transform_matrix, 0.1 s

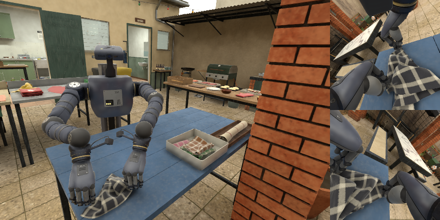R 762 -177 34, 5 0 -100, 100 2 5, 0, tips 15 47 123, 22 51 126, 5 45 125, -13 47 122, -28 49 109. L 747 -34 36, 4 -3 -100, -79 61 -5, 0, tips 13 -41 124, 21 -49 125, 3 -47 125, -12 -47 122, -28 -49 110. Base. Camera 1268 -146 529, -86 41 -32, 41 91 4
right matrix: -0.022 0.998 0.051 0.762 1.000 0.022 -0.002 -0.177 -0.003 0.051 -0.999 0.034; gripper: 0.000; thumb: 0.015 0.047 0.123; index: 0.022 0.051 0.126; middle: 0.005 0.045 0.125; ring: -0.013 0.047 0.122; little: -0.028 0.049 0.109
left matrix: -0.607 -0.793 0.042 0.747 -0.795 0.606 -0.028 -0.034 -0.003 -0.051 -0.999 0.036; gripper: 0.000; thumb: 0.013 -0.041 0.124; index: 0.021 -0.049 0.125; middle: 0.003 -0.047 0.125; ring: -0.012 -0.047 0.122; little: -0.028 -0.049 0.110
base: 0.000 0.000 0.000

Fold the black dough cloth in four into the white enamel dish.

right matrix: -0.065 0.997 0.051 0.760 0.998 0.065 0.001 -0.182 -0.002 0.051 -0.999 0.049; thumb: 0.021 0.082 0.101; index: 0.018 0.026 0.114; middle: 0.005 0.035 0.119; little: -0.028 0.050 0.109
left matrix: -0.566 -0.823 0.051 0.743 -0.825 0.565 -0.032 -0.033 -0.003 -0.060 -0.998 0.050; thumb: 0.020 -0.079 0.101; index: 0.018 -0.026 0.113; middle: 0.006 -0.035 0.118; ring: -0.012 -0.048 0.122
